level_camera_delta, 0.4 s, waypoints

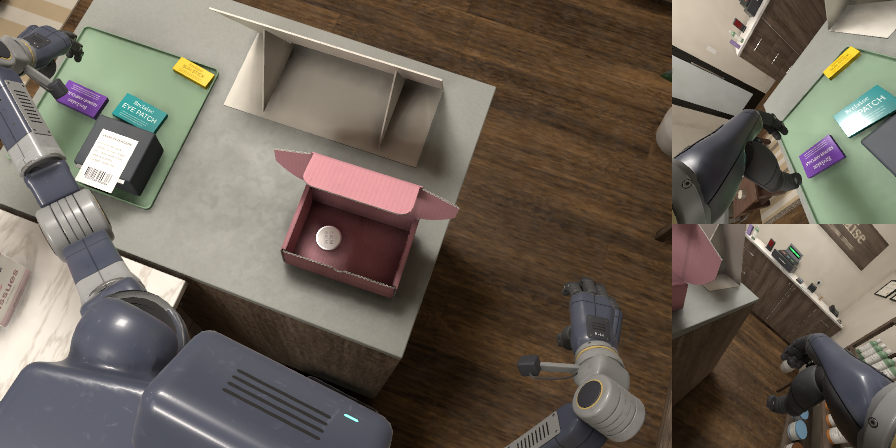R 382 1064 224, 6 97 24, 22 -24 94, 60, tips 15 9 124, 21 84 125, 4 84 125, -12 85 122, -27 87 109. L -521 1091 703, -19 98 10, -44 0 -90, 63, tips 15 -7 125, 24 -86 125, 6 -86 126, -10 -40 66, -21 -39 60. Base. Camera 2096, 0 94 34, 100 0 0

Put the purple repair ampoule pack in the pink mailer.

R500500500500500500500t500501500i500500500m500500500r500501500 L500601499500500500501t500501500i500499500m500500500r500500500l500500500 B500500500
